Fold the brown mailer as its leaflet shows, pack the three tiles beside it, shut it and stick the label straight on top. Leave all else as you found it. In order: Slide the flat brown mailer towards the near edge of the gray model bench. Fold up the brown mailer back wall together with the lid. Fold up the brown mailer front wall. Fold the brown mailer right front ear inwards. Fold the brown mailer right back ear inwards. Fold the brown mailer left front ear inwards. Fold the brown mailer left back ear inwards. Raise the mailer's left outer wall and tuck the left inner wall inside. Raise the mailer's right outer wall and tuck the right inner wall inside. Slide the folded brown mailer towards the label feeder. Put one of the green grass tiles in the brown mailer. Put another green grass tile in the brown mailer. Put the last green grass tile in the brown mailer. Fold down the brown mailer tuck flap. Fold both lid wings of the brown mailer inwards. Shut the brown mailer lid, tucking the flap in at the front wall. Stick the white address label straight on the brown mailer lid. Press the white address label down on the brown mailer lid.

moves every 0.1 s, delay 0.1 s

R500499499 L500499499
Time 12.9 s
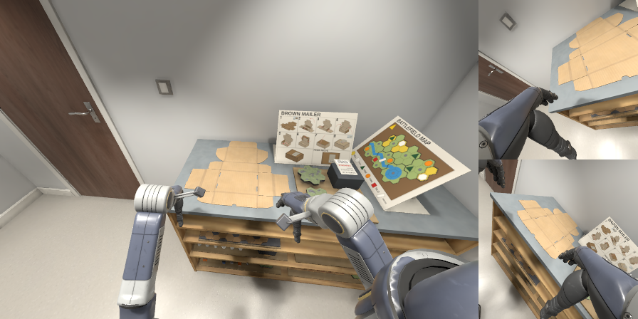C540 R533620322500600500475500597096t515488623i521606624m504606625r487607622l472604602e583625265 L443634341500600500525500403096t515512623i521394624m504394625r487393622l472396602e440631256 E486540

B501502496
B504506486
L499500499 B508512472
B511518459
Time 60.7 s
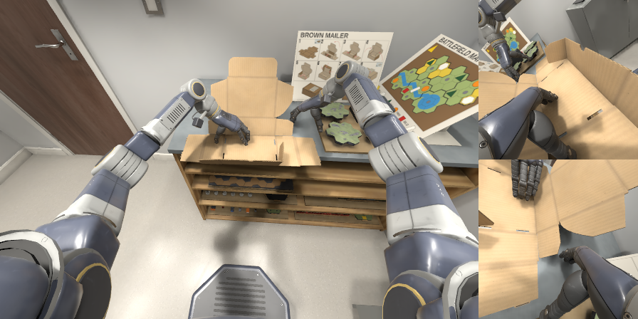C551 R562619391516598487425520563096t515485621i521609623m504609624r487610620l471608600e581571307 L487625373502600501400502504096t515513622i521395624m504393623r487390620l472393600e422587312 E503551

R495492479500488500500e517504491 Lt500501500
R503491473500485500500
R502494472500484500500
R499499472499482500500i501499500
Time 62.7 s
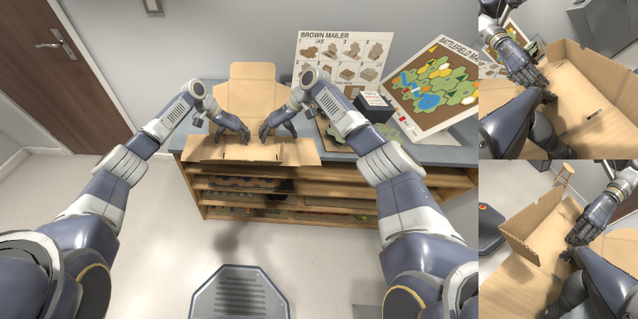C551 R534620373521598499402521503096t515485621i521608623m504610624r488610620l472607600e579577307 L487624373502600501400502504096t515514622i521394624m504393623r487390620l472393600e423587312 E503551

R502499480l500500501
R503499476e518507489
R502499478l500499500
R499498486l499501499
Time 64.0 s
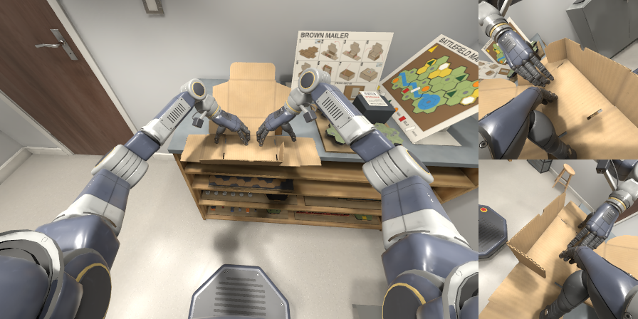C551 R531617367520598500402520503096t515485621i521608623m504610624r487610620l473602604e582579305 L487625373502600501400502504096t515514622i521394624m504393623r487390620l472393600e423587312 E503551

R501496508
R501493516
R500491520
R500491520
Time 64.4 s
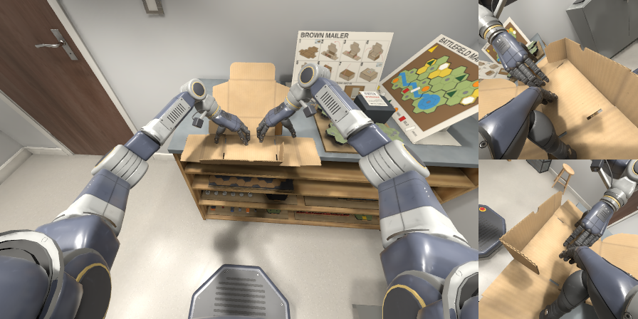C551 R532615372520598499402520503096t515485621i521608623m504610624r487610620l473602604e580576307 L487625373502600501400502504096t515514622i521394624m504393623r487390620l472393600e423587312 E503551

R501492520
R501493518
R501495510
hold
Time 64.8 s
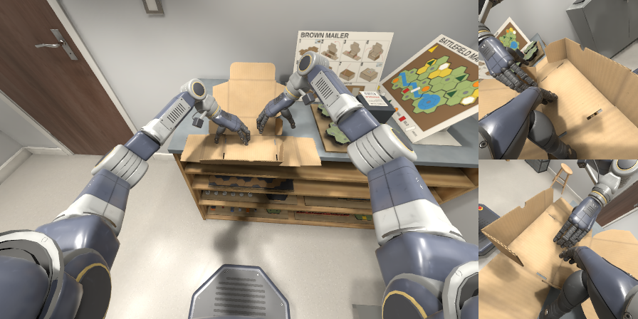C551 R532612380520598499402520503096t515485621i521608623m504610624r487610620l473602604e571570311 L487625373502600501400502504096t515514622i521394624m504393623r487390620l472393600e423587312 E503551

R501500500
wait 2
Rt502515503i500492503l498507496
Rt503524505i500487504
Rt503525505i501487503
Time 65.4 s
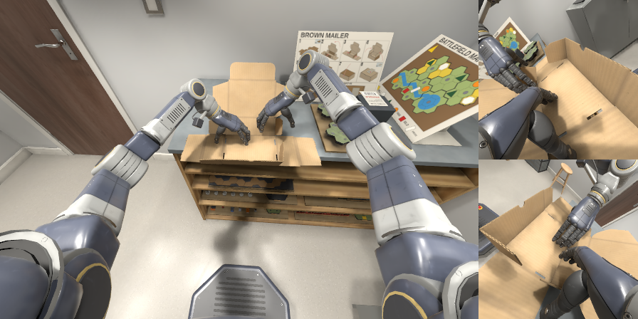C551 R532612380520598500402520503096t516491623i521605624m504610624r487610620l473605602e570569312 L487625373502600501400502504096t515514622i521393624m504393623r487390620l472393600e423587312 E503551

Rt503527502i503486503
Rt503527500i503486502
Rt503528497i501486501
Rt503528494i500487500
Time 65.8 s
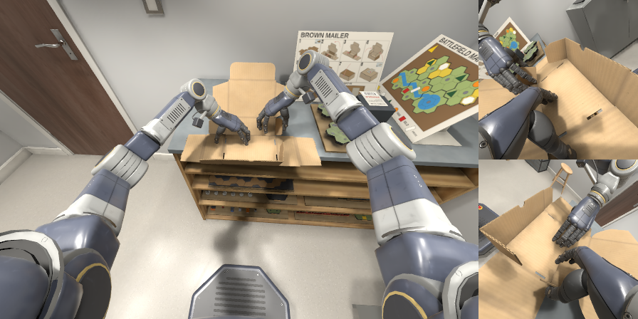C551 R532612380520598500402520503059t520524626i524587628m504610624r487610620l471608600e570569312 L487625373502600501400502504096t515514622i521393624m504393623r487390620l472393600e423587312 E503551

Rt503523493i499487499
Ri499487499
Ri499487498
Ri499487497
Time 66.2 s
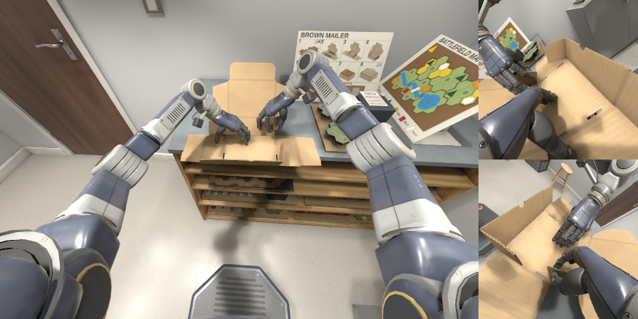C551 R532612380520598500402520503025t523550620i523570627m504610624r487610620l471609600e570569312 L487625373502600501400502504096t515514622i521393624m504393623r487390620l472393600e423587312 E503551

Rt500502500i499487497
Rt499506497i498488496
Rt498509495i498488496
Rt497510495i498488496
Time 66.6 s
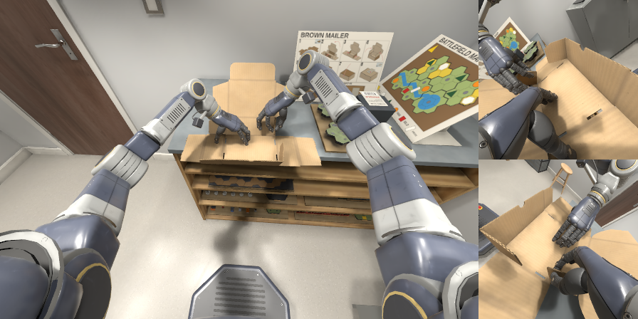C551 R532612380520598500402520503022t523549620i522563625m504610624r487610620l471609600e570569312 L487625373502600501400502504096t515514622i521393624m504393623r487390620l472393600e423587312 E503551

R501499499t497511494i499488496
Rt497513493
Rt496514492
hold
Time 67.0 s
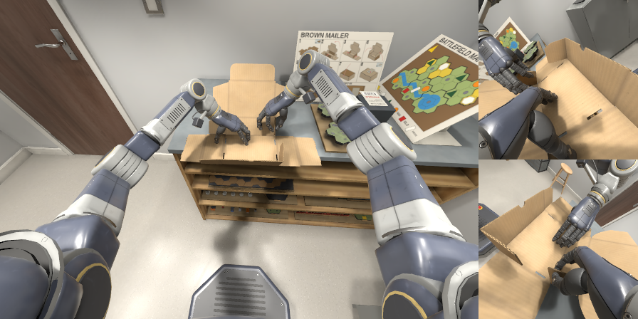C551 R532612380520598500402520503022t520550620i521563625m504610624r487610620l471609600e570569312 L487625373502600501400502504096t515514622i521393624m504393623r487390620l472393600e423587312 E503551

hold
hold
R500503494
R500505489
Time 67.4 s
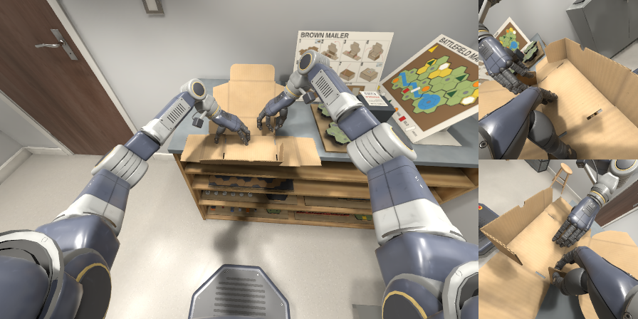C551 R532612380520598500402520503021t519550619i521564625m504610624r487610620l471609600e571569311 L487625373502600501400502504096t515514622i521393624m504393623r487390620l472393600e423587312 E503551

R500507487
R500507487
R499508488e509507495
R499509489t497506498e508505496
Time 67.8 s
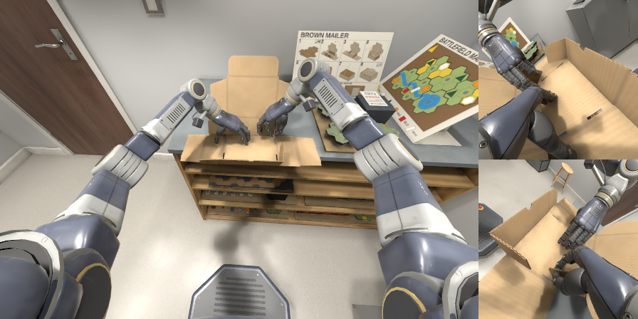C551 R532615375520598500402520504021t519551619i521564626m504610624r487610620l471609600e576574309 L487625373502600501400502504096t515514622i521393624m505393623r487390620l472393600e423587312 E503551

R499510489t498510495
R499511490t498513493
R500511493t499515493
R499511494t499517492
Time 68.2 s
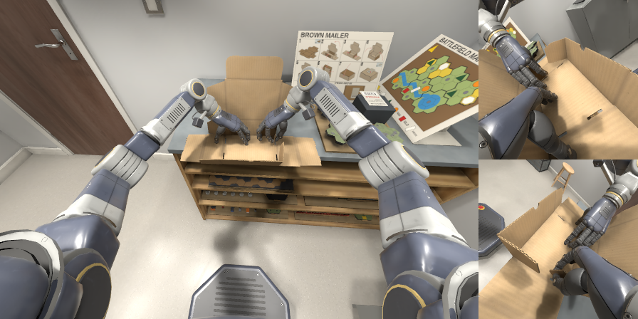C551 R532619371520598500402520504023t518549620i521563625m504610624r487610620l471609600e580577306 L487625373502600501400502504096t515514622i521393624m505393623r487390620l472393600e423587312 E503551

R499510495t499518491
R500510496499499499500
R500509497
Rt499505498
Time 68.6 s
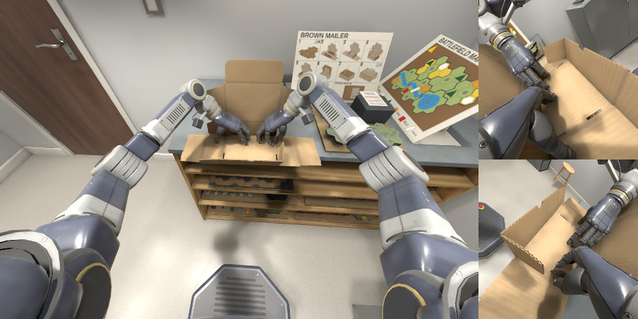C551 R532621370520598501402520504022t517549621i521564625m504610623r487610620l471609600e581579305 L487625373502600502400502505096t514514622i521393624m503393623r487390620l472393600e422587312 E503551

Rt500506497
hold
hold
Rt501511495i500491497
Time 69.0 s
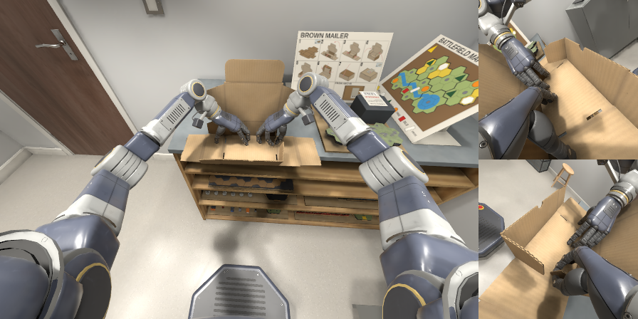C551 R531621370519598501402519504024t517546622i521561625m504609623r487610620l471609600e581580305 L487625373502600502400502505096t514514622i521393624m504393623r487390620l472393600e422587312 E503551

Rt501514494 L497503497
L494491493498499503500
L491477488
Rt500508497 L488467484499498502500t500501500i500498499
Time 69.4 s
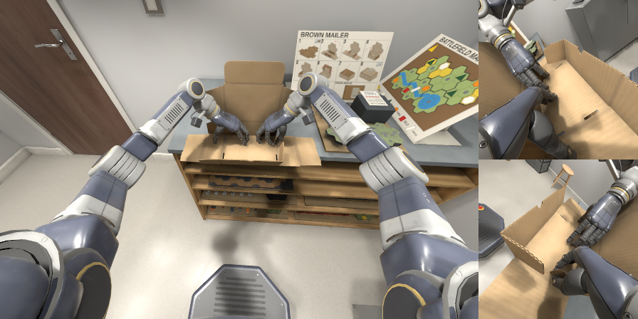C552 R531621369518598500402518503023t518547621i521562625m504609623r487610620l471609600e581580305 L486622370500600500400500504096t515514622i521393624m504391624r487390620l472393600e421587311 E503551

Rt500509496 L484466480499497503500
Rt500510495 L480467475500496504500e476490493
Rt500511495 L477469470500495505500
Rt500513494 L474474466499495505500i500496498
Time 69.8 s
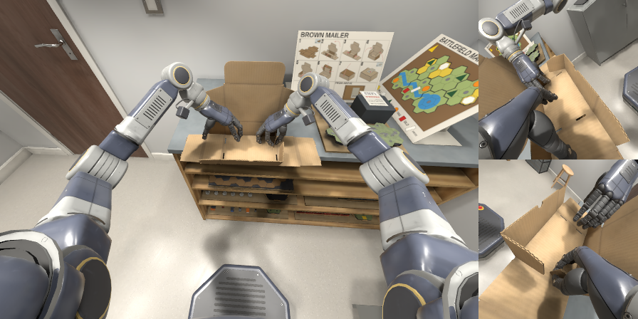C552 R531622369518598501402518503023t517547622i521562625m504609623r487610620l471609600e581580304 L478607361495600501400495498096t515515622i521394624m504391624r487390620l472393600e412584309 E503551

Rt500514494 L473482463499495504500
L472491459499495503500e472508476
L472497456499496502500e472510472
L472500456499497502500
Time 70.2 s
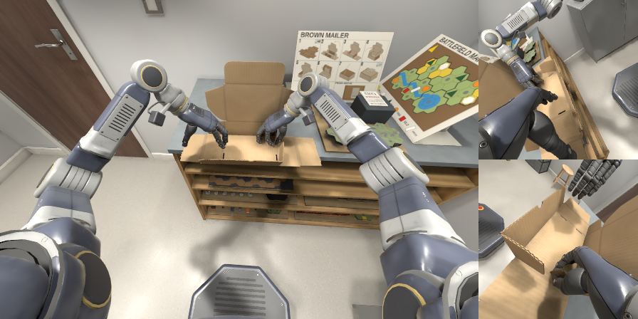C551 R531622369518598501402518503023t518548622i521562625m504609623r487610620l471609600e581580304 L466601344489599500401489491096t515515622i521394624m504391624r487390620l472393600e400585300 E503551

L473504457499497502500
L476511462500497503500
L480522470502498504500e480509464
L485535478504500505500e483509463
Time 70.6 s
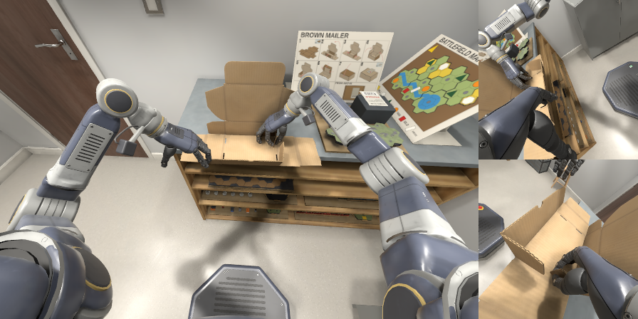C551 R532622370518598501402518504023t517548622i521562625m504609623r487610620l471609600e581580305 L455604326485599500402486486096t515515622i521394624m504391624r487390620l472393600e390592286 E503551

L489539488505501505500e494516470
L493531501504501504500e501514484
L497518514503501503500
L499506525
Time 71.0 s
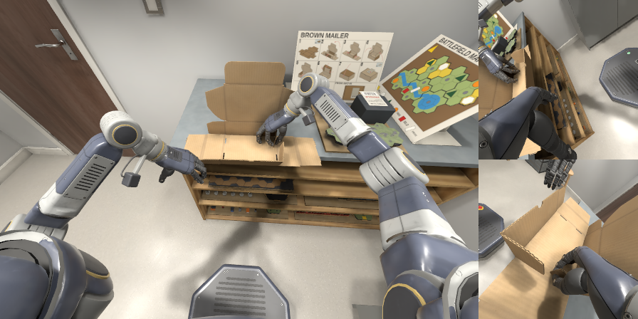C551 R532622370519598501402518504023t517548622i521562625m504609623r487610620l471609600e581580305 L450619324479597506403480486096t515515622i521394624m504391624r487390620l472393600e386597273 E503551

L502500531
L504499533500501500500
L506500533499502500500
L510501531499502500500l499500500
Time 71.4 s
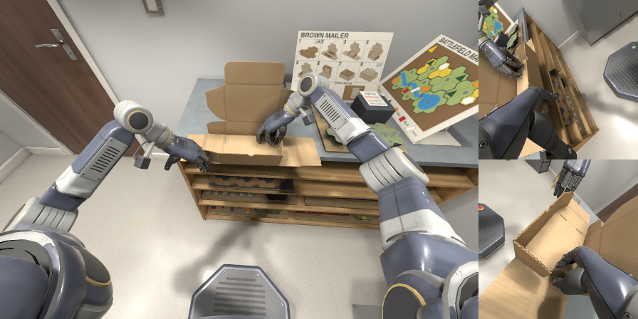C551 R532622370518598501402518503023t517548622i521562625m504609623r487610620l471609600e581580305 L451619338478597507403479487096t515515622i521394624m504391624r487390620l473393600e389594281 E503551

L513501529498503500500e513488527
L517500527498504500500e516487528
L521500524498504499500e519488528
L525500521497505499500
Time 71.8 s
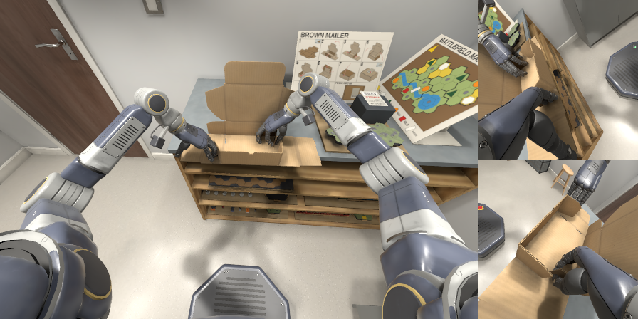C551 R532622370518598501402518503023t518548622i521562625m504609623r487610620l471609600e581580305 L457620350479598504403479493096t515515622i521394624m505392624r487390620l472393600e395589293 E503551

L527499517497506500500m499498499
L527499510497505500500
L524500502497504500500
L519500493
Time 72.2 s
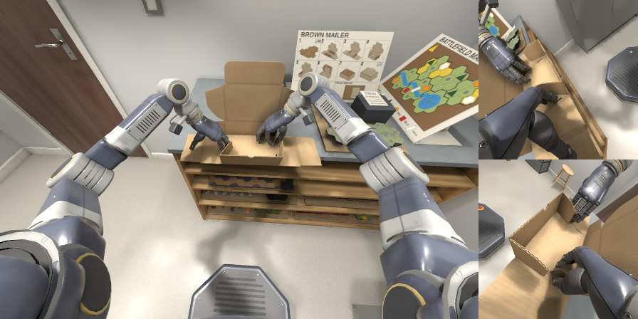C551 R531621369518598501402518503023t518548622i521562625m504609623r487610620l471609600e581580304 L468619357479598501402479502096t515515622i520395624m504391624r487390620l472393600e404585304 E503551

L516500486i501492496
L514500482i501491496
L511500483i502490495m500501500
L506499490i502492495
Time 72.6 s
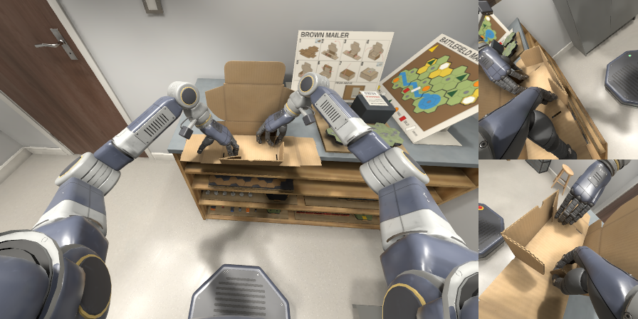C551 R531621369518598501402518503023t518548622i521562625m504609623r487610620l471609600e581580304 L475619351479598501402479503096t515515622i520392623m504390623r487390620l472393600e407586305 E503551

R500507498 L498499504i502492495
L488498523i503493495e503489506
L483497530i502493495
L490498518i501499498
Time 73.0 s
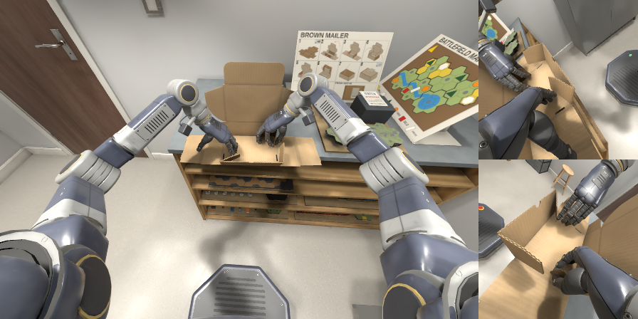C551 R531622369519598501402518503023t518548622i521562625m505609623r487610620l471609600e581580305 L473619356479598500402479503096t515515622i522386620m504391623r487390620l472393600e408585306 E503551

L497500505i499504502
Li499506504
Li499505503
hold
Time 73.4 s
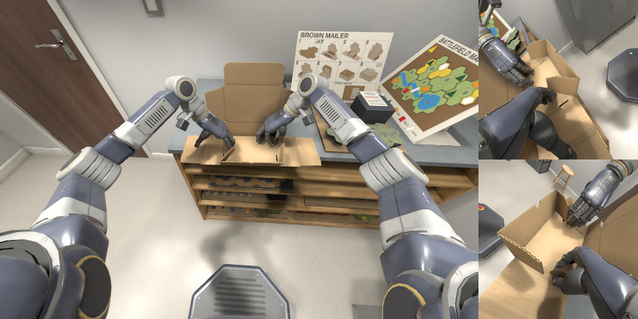C551 R531622369518598501402518503023t518548622i521562625m505609623r487610620l471609600e581580305 L471619359479598500402479503096t515515622i522389622m504391623r487390620l472393600e409583307 E503551

hold
L499500500
hold
hold
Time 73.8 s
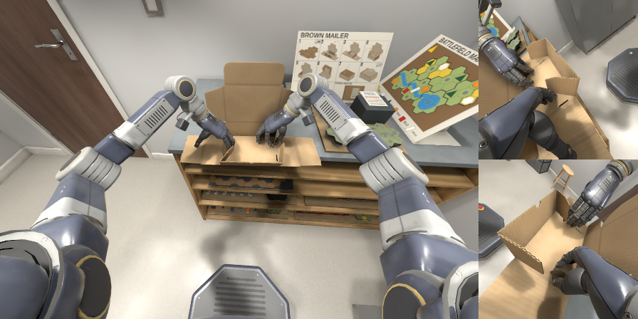C551 R531622369518598501402518503023t518548622i521562625m505609623r487610620l471609600e581580305 L471619359479598500402479503096t515515622i521391622m504391623r487390620l472393600e408583307 E503551

hold
L481498507500497500500
L462497514500494500500
L455496514500492500500
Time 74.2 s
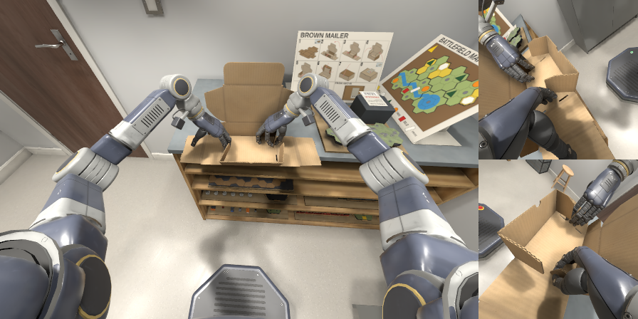C551 R531622369518598501402518503023t518548622i521562625m504609623r487610620l471609600e581580305 L465618361479598500402479500096t515515622i521391622m504391623r487390620l472393600e407583306 E503551

L456497511500490500500e483495491
L461497512500487500500e484494491
L467497514500484501500
L475498521500484501500
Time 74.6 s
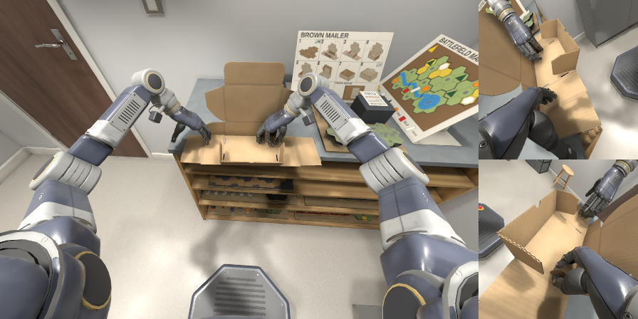C551 R531622369518598501402518503023t518548622i521562625m505609623r487610620l471609600e581580305 L447617367480598496404480483096t515515622i521391622m504391623r487390620l472393600e400581302 E503551

L483500528500487500500
L494503535500490500500
L506505538501494501500
L521507528501497501500
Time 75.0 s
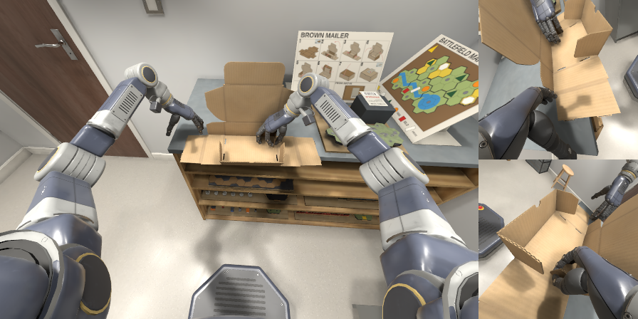C551 R531622369518598501402518503023t518548622i521562625m505609623r487610620l471609600e581580305 L441617380481598492409479465096t515515622i521391622m504391623r487390620l472393600e403578305 E503551

L530507513501500500500
L520503492501505500500e503503501
L506497477500510500500e488504492
L502495471500513500500
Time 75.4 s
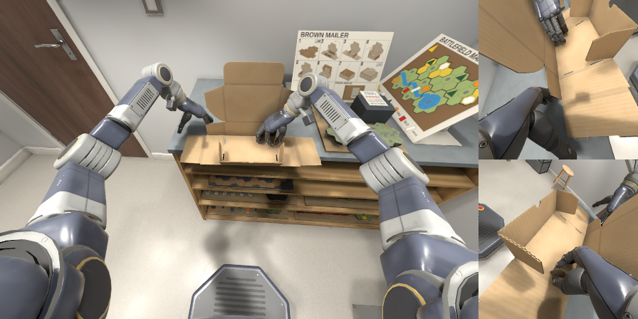C552 R531622369518598501402518503023t518548622i521562625m505609623r487610620l471609600e581580304 L450619383480598493408479468096t515515622i521391622m504391623r487390620l472393600e410576310 E503551

L507496472500514500500
L515498474500513500500i500501500
L521501476500511500500
L524502479500510500500
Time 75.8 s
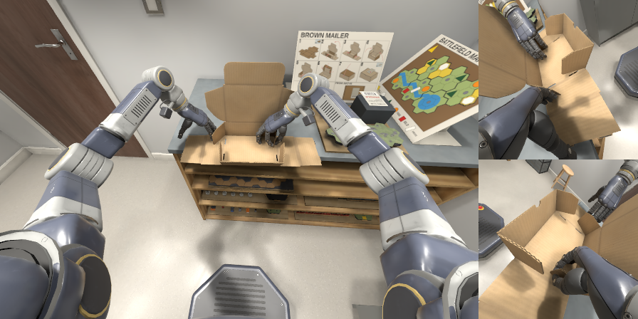C551 R531622369518598501402518503023t518548622i521562625m505609623r487610620l471609600e581580304 L455618371479598498403479487096t515515622i521392622m504391623r487390620l472393600e406580307 E503551

L526502482499509500500
L529502486499508500500m501499500e510500506
L529503492500507500500
L525502501500505500500
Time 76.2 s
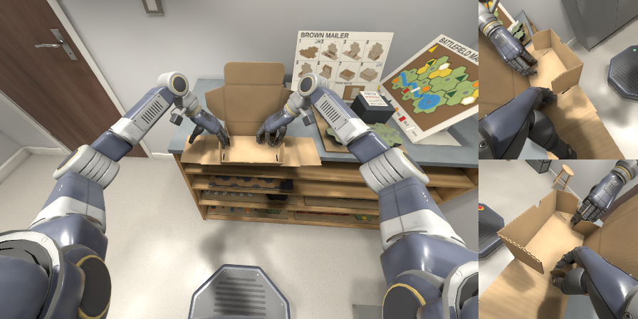C551 R531622369518598501402518503023t518548622i521562625m505609623r487610620l471609600e581580305 L466619364479598500402479500096t515515622i521392622m504391624r487390620l472393600e408582307 E503551

L521501508
L518500513
L515500514l500499499
L509500509
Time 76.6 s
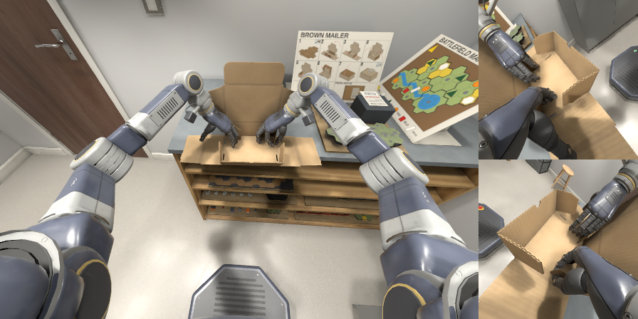C551 R531622369518598501402518503023t518548622i521562625m505609623r487610620l471609600e581580305 L475620369479598500402479503096t515515622i521392622m504390624r487390620l472393601e416580312 E503551

L502497502501500499500l500499499
L496484494501500497500
L492470487500500494500
L490461485499500491500e481493494
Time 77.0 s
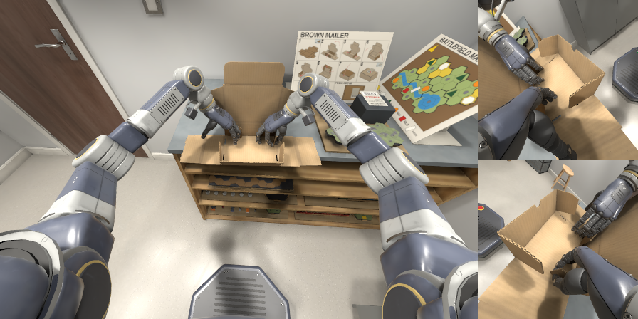C551 R531622369518598501402518503023t518548622i521562625m505609623r487610620l471609600e581580304 L476615368482598501402482503096t515515622i521392622m504390624r487390620l472393600e417579313 E503551

L487459485499499489500l500500501
L481464486499498486500
L477472487499497485500
L483484492500498490500
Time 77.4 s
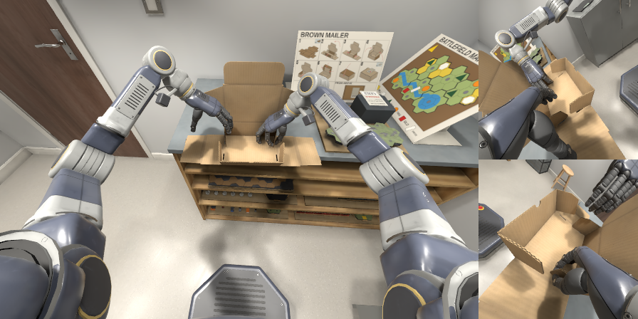C551 R531621369518598501402518503023t518548622i521562625m504609623r487610620l471609600e581580305 L470598362501600500400501501096t515515622i521392622m504390623r487390620l472392600e407579308 E503551

L494495497500499496500
hold
hold
hold
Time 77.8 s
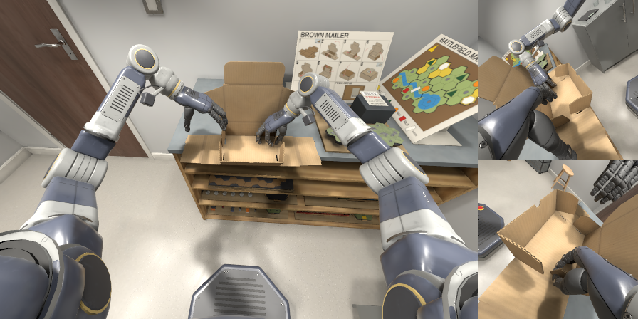C551 R531621369518598501402518503023t518548622i521562625m505609623r487610620l471609600e581580305 L467596360507600500400507499096t515515622i521392622m504390623r487390620l472393600e403581305 E503551

L500500500
L497501498500500499500t500505497i500495498m500496498r500495497l500496497
L483506487500498495500t500510494i500487492m500487492r501491494l500492494
L468512475500496490500t501518489i500481487m500484488r500482486l497484485e476530465
L461515470500496487500t501517488i500486489r500486489e475535455
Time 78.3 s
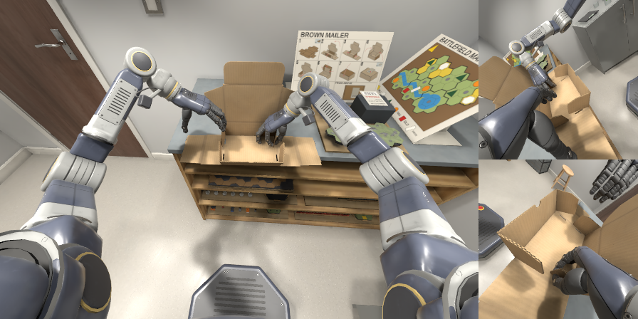C551 R531621369518598501402518503023t518548622i521562625m505609623r487610620l471608600e581580304 L464597358510599500401510498096t515519620i521387620m504386621r487386618l472389598e401584301 E503551

L461516470500496487500t498511490i500490491m500491492
L466522470501496487500t500505494m500494495r500494495l499496495
L472529471501496486500t500502497
L478537472501495486500
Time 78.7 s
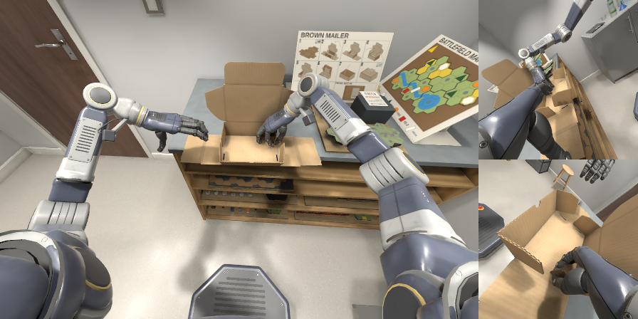C551 R531622369518598501402518503023t518548622i521562625m505609623r487610620l471609600e581580305 L449605345530595503405530492096t514536607i521371607m504372610r487372606l469376585e394601280 E503551

L482544472501495486500
L485547472502495485500e529536453
L487547473502495485500e532530458
L491546477502495486500e532522469
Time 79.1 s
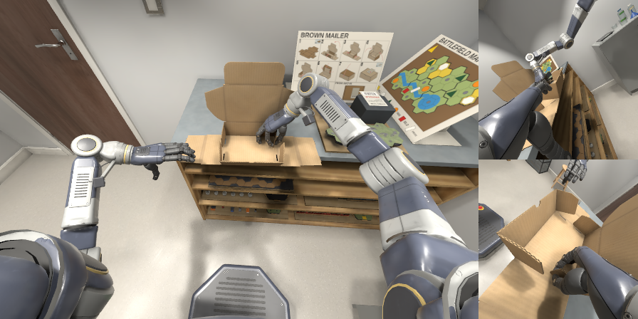C551 R531622370518598501402518503023t518548622i521562625m505609623r487610620l471609600e581580305 L441623333551586509416552486096t515537606i521371607m504370608r487369604l469375583e403620258 E503551

L494545484501496488500
L499544493501499490500
L503541501501500493500
L504531513501500495500
